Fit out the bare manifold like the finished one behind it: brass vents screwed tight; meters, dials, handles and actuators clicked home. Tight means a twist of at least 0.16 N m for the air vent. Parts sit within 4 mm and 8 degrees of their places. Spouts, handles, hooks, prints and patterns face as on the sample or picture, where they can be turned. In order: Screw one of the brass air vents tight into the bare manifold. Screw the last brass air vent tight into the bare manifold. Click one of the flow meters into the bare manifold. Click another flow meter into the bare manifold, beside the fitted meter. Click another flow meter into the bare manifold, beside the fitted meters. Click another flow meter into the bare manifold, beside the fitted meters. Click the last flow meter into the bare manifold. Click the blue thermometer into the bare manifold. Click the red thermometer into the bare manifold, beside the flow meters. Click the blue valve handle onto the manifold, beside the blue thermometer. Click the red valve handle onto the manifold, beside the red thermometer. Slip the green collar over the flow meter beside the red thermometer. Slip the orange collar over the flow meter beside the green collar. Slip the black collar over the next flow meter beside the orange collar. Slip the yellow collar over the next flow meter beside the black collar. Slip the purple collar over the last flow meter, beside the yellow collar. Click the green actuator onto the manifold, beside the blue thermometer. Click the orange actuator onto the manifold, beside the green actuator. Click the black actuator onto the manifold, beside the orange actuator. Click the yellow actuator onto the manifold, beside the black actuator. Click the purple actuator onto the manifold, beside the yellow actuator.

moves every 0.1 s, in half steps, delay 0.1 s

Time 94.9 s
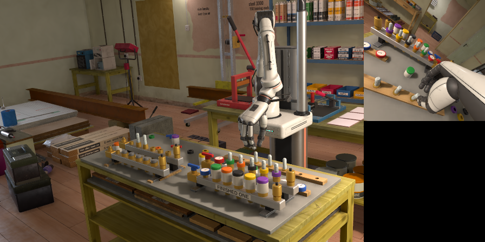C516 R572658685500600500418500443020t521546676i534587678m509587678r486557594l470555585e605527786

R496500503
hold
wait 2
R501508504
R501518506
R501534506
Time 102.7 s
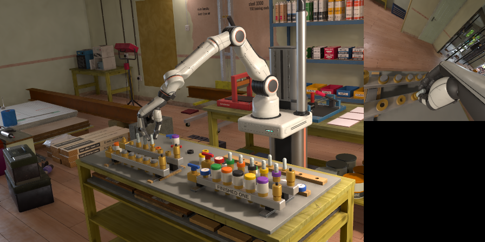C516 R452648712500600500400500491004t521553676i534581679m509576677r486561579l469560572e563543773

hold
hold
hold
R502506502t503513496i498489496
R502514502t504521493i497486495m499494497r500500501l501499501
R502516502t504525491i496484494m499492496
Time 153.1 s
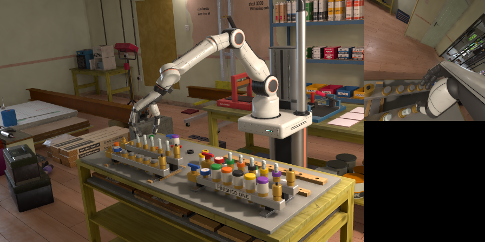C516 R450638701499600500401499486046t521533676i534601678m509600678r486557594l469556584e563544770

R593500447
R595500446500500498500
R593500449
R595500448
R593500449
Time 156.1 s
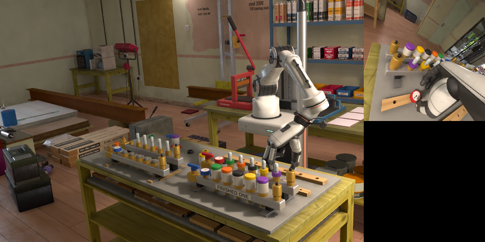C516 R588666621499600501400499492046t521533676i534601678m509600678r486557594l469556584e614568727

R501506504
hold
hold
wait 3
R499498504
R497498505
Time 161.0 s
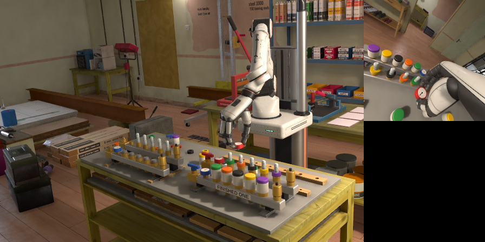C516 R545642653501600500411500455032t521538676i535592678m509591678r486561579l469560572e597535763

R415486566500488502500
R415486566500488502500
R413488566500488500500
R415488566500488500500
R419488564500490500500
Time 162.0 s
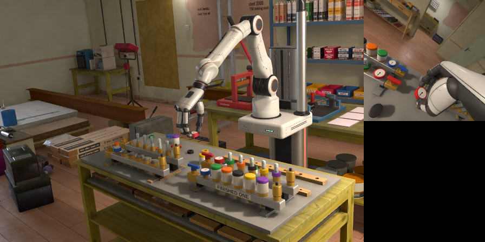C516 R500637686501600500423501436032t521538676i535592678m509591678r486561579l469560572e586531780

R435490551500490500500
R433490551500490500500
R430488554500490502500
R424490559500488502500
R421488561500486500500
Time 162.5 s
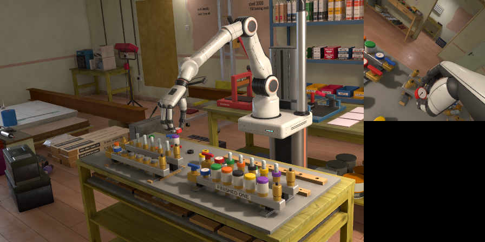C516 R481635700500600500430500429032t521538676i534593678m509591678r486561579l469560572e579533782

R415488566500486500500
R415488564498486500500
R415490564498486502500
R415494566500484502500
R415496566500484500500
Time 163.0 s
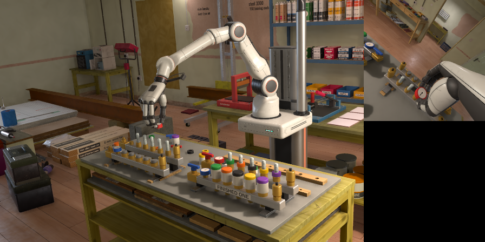C516 R458632716500600500440500420032t521538676i534593678m509591678r486561579l469560572e565539784

R415500566500484500500
R415506564500484502500
R417516562498484502500
R422526559498482500500
R432542553500482500500
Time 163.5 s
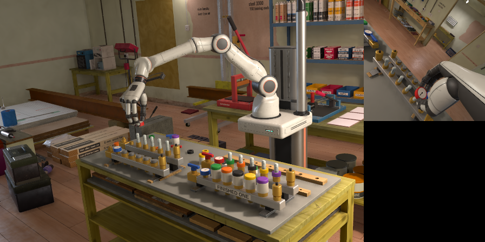C516 R434633734500600500454500411032t521538676i534593678m509591678r486561579l469560572e544554788

R448554541500482502500
R470552525500486502500
R489540510
R500520500500498502500
R502506500
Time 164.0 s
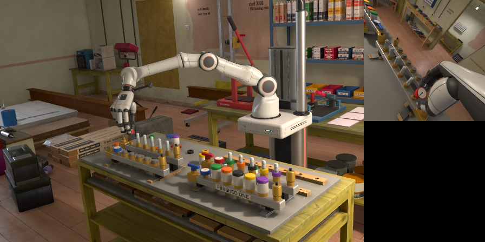C516 R421646743501600500467500406032t521538676i534593678m509591678r486561579l469560572e529574791

R502500500
hold
hold
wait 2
R504498499
R506498497
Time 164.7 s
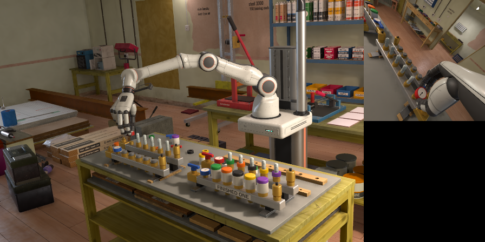C516 R421648743500600500467500406032t521538676i534593678m509591678r486561579l469560572e529574791

hold
hold
R504498499
hold
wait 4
R502504500
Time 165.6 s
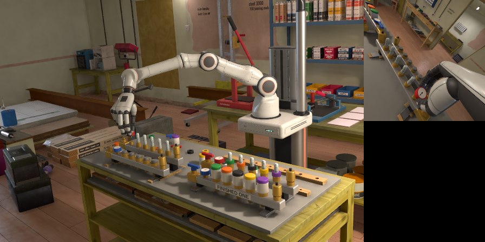C516 R422648743500600500467500406032t521538676i534593678m509591678r486561579l469560572e529573791

R500512500500502500500
R500518500
R500520500500502500500
R502520500
R502518500
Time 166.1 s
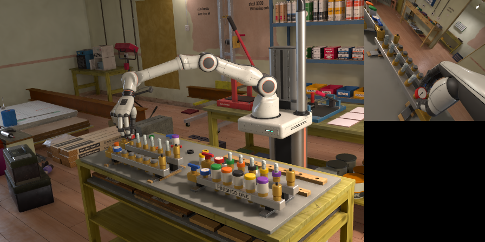C516 R421652743501600500466500406032t521538676i534593678m509591678r486561579l469560572e529575790

R502508500
R504502499
hold
hold
hold
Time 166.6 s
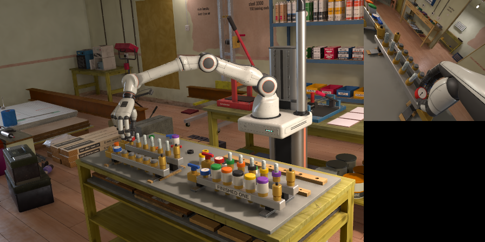C516 R421655743500600500466500406032t521538676i534592678m509591678r486561579l469560572e528575790

R502506502t503532490i498482495m500486494
R504514501t504536488i498481494m499484493
R504518501t504537487i497479494m499483493
R504518501
R504518501
R504524501
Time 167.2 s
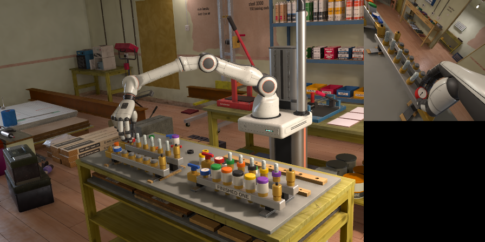C516 R421657743500600500466500406031t521539676i534592678m508590677r486561579l469560572e528575790

R504528501
R504532501
hold
hold
R502518502
R502506502
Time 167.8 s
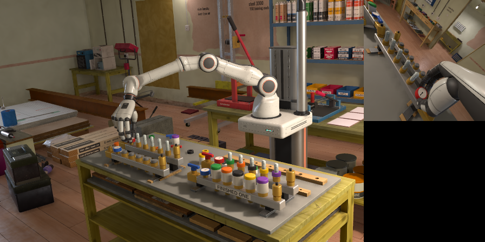C516 R421657742499600499466499406031t520539676i534592678m508590677r486561579l469560572e528575790

R500498502
R500492502
hold
R502492502
hold
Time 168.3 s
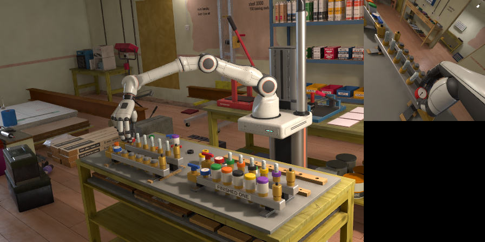C516 R421656742501600500466500406031t521539676i534592678m508590678r486561579l469560572e528576790

hold
R502496502t502519495i499490497m500491497
Rt500499500i500499500m500499500
R502498500i500501500m500501500
Rt500499500i499501500m500501500
Rt500499500i499502500m500502500
R502498502t500498500i500503500m500503500
Rt500495499i500507499m500508499r500498505l501498504
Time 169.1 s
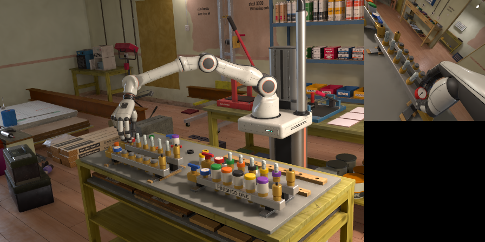C516 R421656743500600500466500406036t521536676i534595679m508592678r486561579l469560572e528576790

Rt500497500i500505499m500506499l500498504
Rt501499501i500502500r500496506l501497508
R504494499i500499500r500498507l500499505
R504486499t501501500r500499506l501500505
R502468500r500500506l501500502
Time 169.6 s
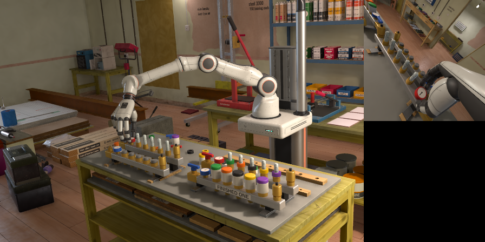C516 R421656743500600500466500406045t521533677i534600678m508599677r486557587l469556579e528576790

R502448500m501500501r500500503l501500502
R504438499r500500503l500500502
R504436499l500500502
R502446500
R502460500l501499501
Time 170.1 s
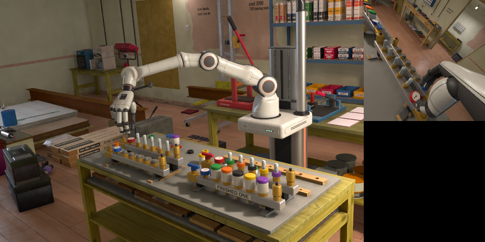C516 R421643743500600500466500406044t522533676i534599678m509599678r486557593l469557583e529573791

R502478500
R504488499
hold
hold
R502498502
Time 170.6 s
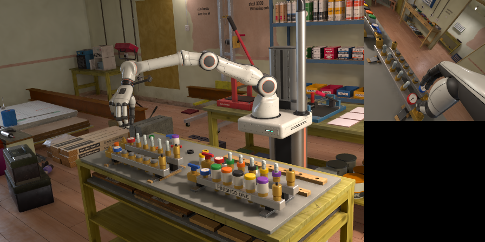C516 R421638742500600500466500406044t522533676i534599678m509599678r486557594l470556584e530573790

hold
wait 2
B500499500
B500492500
B500480500
B499466500
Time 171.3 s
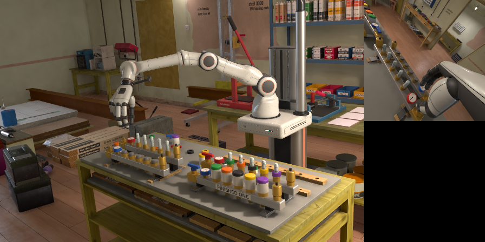C516 R420637744500600500466500406044t522533676i534599678m509599678r486557594l470556584e529573791

B499454500
B499446499
B499441499
B499443500
B499446500
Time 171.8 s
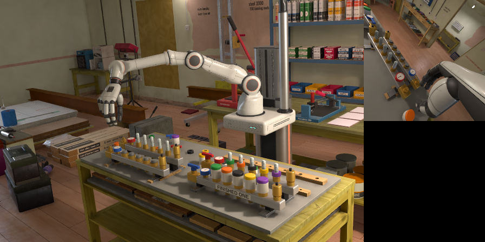C516 R400638765500600500466500406044t522533676i534599678m509599678r486557594l470556584e511573810

B499453499
B499463499
B499477500
hold
hold
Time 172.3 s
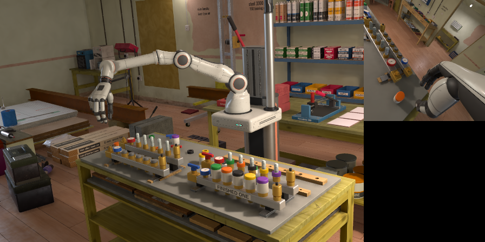C516 R386638780501600500466500406044t522533676i534599678m509599678r486557594l470556584e495573827

hold
hold
hold
hold
hold
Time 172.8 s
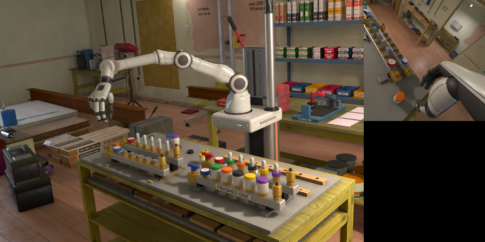C516 R387638779500600500466500406044t522533676i534599678m509599678r486557594l470556584e495573827

hold
R511500504500498500500t500505500i500495500m500494500
R522504509t500510500
R541510516500494500500t500505500i500495500m500494499
R561518525500490500500t500503500i500495500m500495499
R578526534500488500500t500501500i500499500m500498500
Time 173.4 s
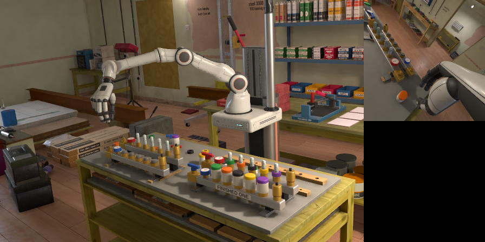C516 R391639781500600500468500405032t522541676i534594678m509594678r486557594l470556584e498567828

R589528538500486500500t501513497i499494498m499494498r500501497l500500498
R595530538500484500500t500503500i500498500m500499500r500501500l500500501
R597532539500484498500t500509498i499494499m500495499r500500499l500500499
R594532542500486498500t499495502i500502501m500501501r500500502l500500501
R596532541502484498500t500503499i500499499m500498499r500499500
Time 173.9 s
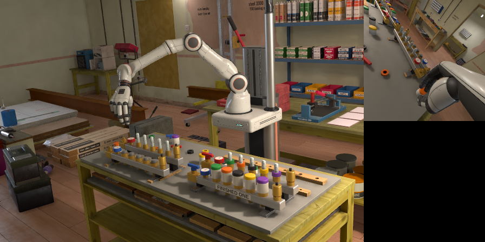C516 R414648791499600500481499402020t522547675i533589677m509588677r486557593l470556584e513549833

R595532539501484496500t499495501i501502501m500503501r500500501
R593532540501486496500m500502501
R593534540500486498500
R595532539500486498500t500498501
R595534539501486496500
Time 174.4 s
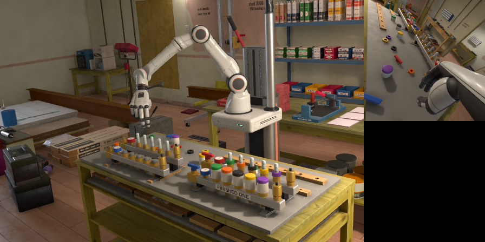C516 R440658802498600499494499400024t521544676i534590678m509590678r486557594l469556584e525540837

R591534540501486496500
R587536539502486498500
R578534534502488498500
R559528525
R537520516499496496500
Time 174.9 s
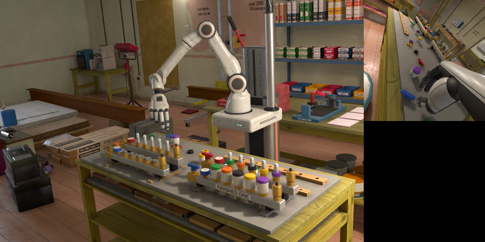C516 R464667813498600500507500400025t521543677i534590678m509590678r486557594l469556584e534535841

R517512507
R507506503502500498500
hold
hold
hold
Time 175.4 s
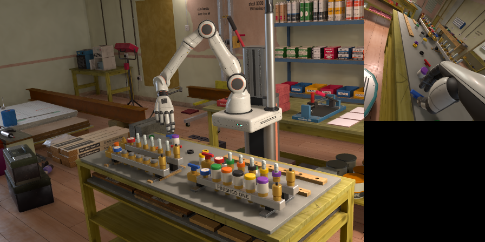C516 R469671815500600500508500400025t521543677i534590678m509590678r486557594l469556584e534535841

hold
hold
R500500500
hold
R500500500
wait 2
R502510502
R502524502
R502532500500502500500
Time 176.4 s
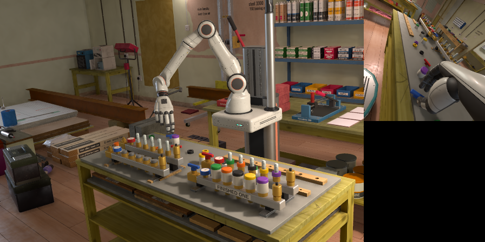C516 R469672815500600500508500400025t521543677i534590678m509590678r486557594l469556584e533535841

R502530500
R502518500
R502508500t500504500i500497500m500497500
R502502500t500506500i500494500m500495500
R502502500t500506500m500495500
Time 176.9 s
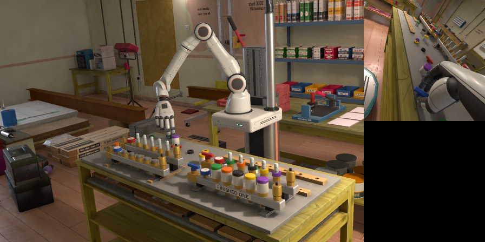C516 R469678815500600500507500400024t521544677i534589678m509589678r486557594l469556584e529537842

Rt500505500i500494500m500495500
R502500500t500505500i500494500m500495500
R502500500t500502500i500494500m500495500
Rt500505498i499497499m500498499
Rt501514495i498495497m500495497r500500497l501500498
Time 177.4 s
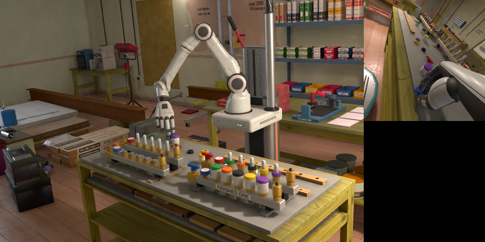C516 R469679815500600500507500400011t521550678i534581679m509582679r486557594l469556584e529537842

Rt502523492i498492496m499492495r500500496l501501496
R500498502t503523492i498490496m499490495r500500496
R500486500i498489496r500500496l501501496
R500470498500504500500r500500496l501501497
R490450487500510500500r500500496l501501497
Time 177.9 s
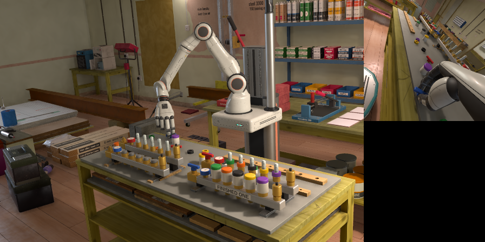C516 R469678815500600500507500400008t521552676i534581678m509582678r486557589l470557580e530537842

R476434474500516500500r500501496l500501497
R457432456500518500500
R442438440500518500500r499501496l500501497
R435450433500518500500
R430456430498518502500r499501497l500501497
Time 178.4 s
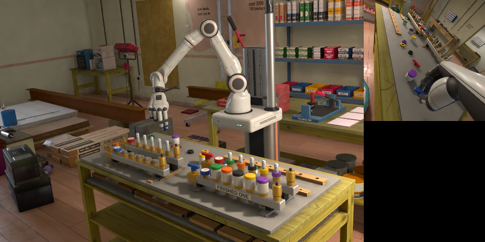C516 R460662806500600500493500400008t521552676i534581678m509582678r486558583l470558575e537533838

R430464430498520502500
R428470428498520502500r500502498
R428474426498520502500
R428476426498522502500
R428478426499524504500
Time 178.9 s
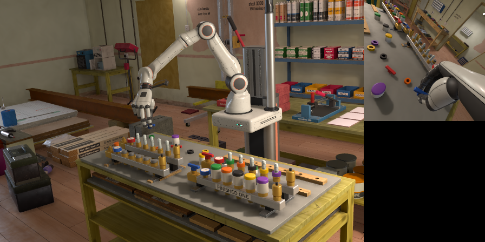C516 R440653786501600500475501403008t521552676i534581678m509582678r486560580l469559572e531536832

R425480425499524504500
R428480426499522504500
R428482426499522504500
R428486426499524504500
R426488427499524504500
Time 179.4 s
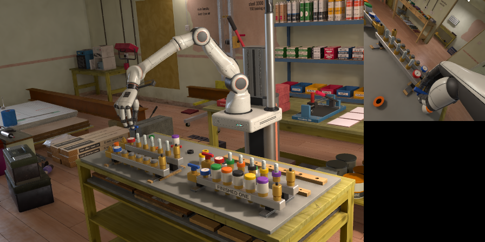C516 R420647765501600500454501411008t521552676i534581678m509582678r486560580l469559572e521544823

R426492427499524504500
R428498428499524504500
R432510432499524504500
R437520437501522504500
R459530460501516504500
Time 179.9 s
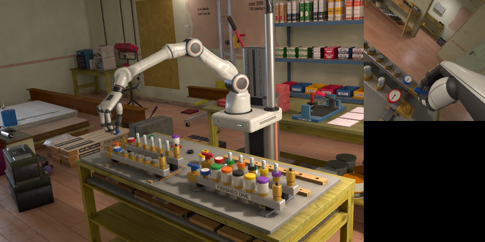C516 R400646745501600500435501424008t521552676i534581678m509582678r486560580l469559572e509558812

R481532481499508504500
R493522497
R498510502
hold
hold
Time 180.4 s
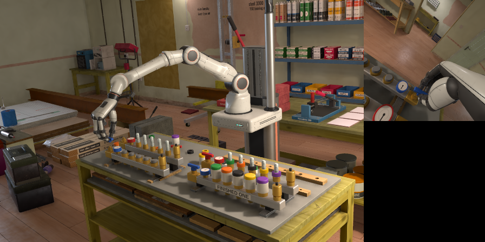C516 R394652739500600500430500429008t521552676i534581678m509582678r486560580l469559572e505566808

hold
hold
hold
R504498501500502500500
hold
hold
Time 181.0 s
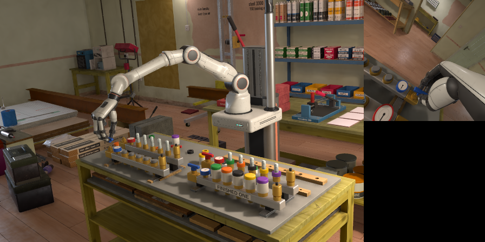C516 R394653739500600500429500430008t521552676i534581678m509582678r486560580l469559572e505565808

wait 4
R502504500498500500500
R502512498496502501500
R504518499496502501500
R504520499496502501500
R502518502
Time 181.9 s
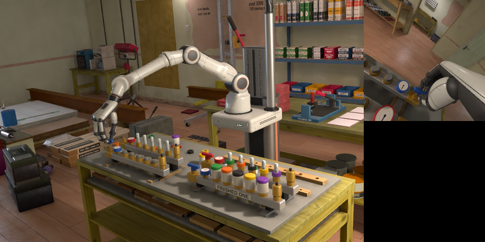C516 R394655739500600498428499430008t521552676i534581678m509582678r486560580l469559572e505565808

R502516502
R502510502
R502506500
hold
hold
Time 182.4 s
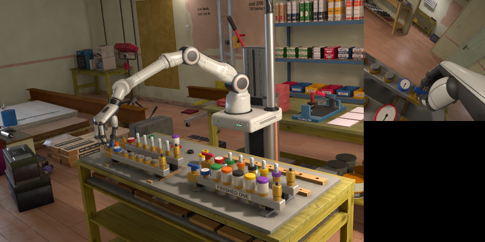C516 R394659738500600497428498431008t521552676i534581678m509582678r486560580l469559572e505566808

hold
R502504502t503531488i497484494m499485493r499501500
R502510502t504534486i496482493m499484492
R504514501t504535486m499483492r500501499
R505516503t504535485i496482493r500501499
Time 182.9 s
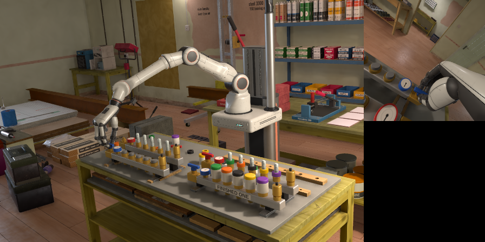C516 R394660738499600497428497431007t521552676i534581678m509582677r485560580l469559572e505567807

R505520503
R505526503
R505530503
R505532503
hold
hold
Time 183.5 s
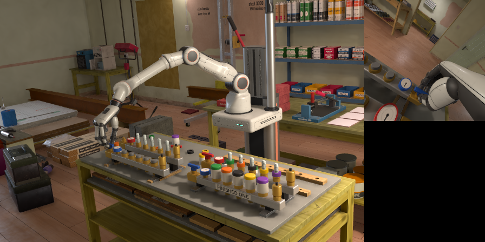C516 R394661738498600496428496431007t521553676i533581678m509582677r486561579l469559572e505567807

R507536503
R507538503
R507540505
R507542505
R507542505
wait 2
R505526503
R502510502
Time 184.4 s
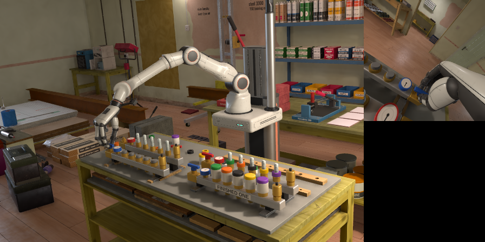C516 R394661738498600496428496431007t521553676i533581678m509582677r486561579l469559572e505567807

R502502502
R502494502
hold
R502494502
hold
